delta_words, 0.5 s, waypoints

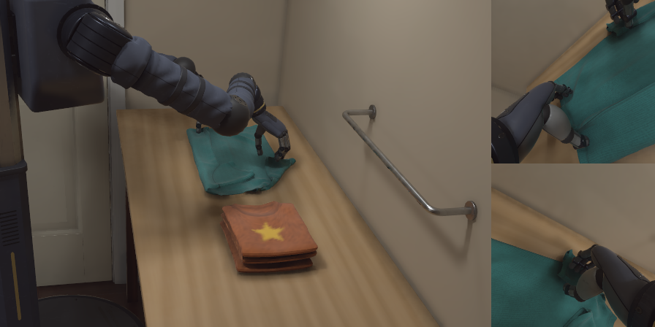R 127 823 1677, -7 100 0, 100 7 -4, 33, tips 15 23 124, 21 71 125, 4 71 125, -13 71 122, -28 73 110. L -31 848 1866, 1 100 0, -98 1 -18, 96, tips 15 7 123, 21 -106 124, 4 -107 126, -13 -107 121, -28 -104 102. Camera 864, 3 46 89, 100 -7 0

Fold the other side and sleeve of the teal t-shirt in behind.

R right 2 down 11 cw 1 tipright 2 close 1t500500500i500500500m500500500r500500500l500500500 L left 1 down 4 tipaway 0t501500500i500500500m499502500r500501500l500500500
